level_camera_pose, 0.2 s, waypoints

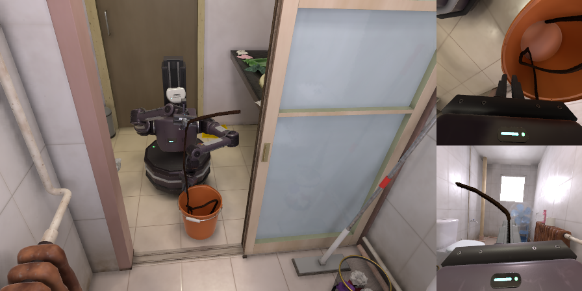R -113 643 1107, 23 -32 -92, -97 -16 -18, 4. L -160 1237 1308, -24 97 -5, 83 17 -53, 9. Camera 1556, 2 56 83, 100 -4 0
R472661527523468408403484482004 L460809577476597495583517447009

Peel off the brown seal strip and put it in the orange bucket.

R472661527523468408403484482000 L460809577476597494583517447010
